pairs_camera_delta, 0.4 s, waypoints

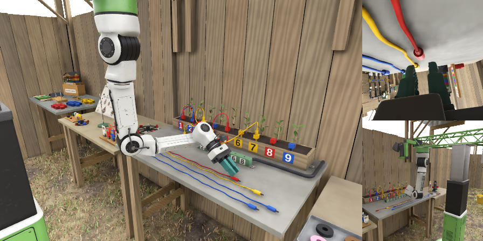R 227 219 938, 58 74 -34, 70 -23 68, 18. Base. Camera 538, -2 -95 -30

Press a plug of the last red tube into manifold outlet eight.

position x=+2 y=+19 z=+6 rotation rx=+0.0 ry=-0.1 rz=+0.0 | base forward=+0 left=+0 turn_left=+0.0
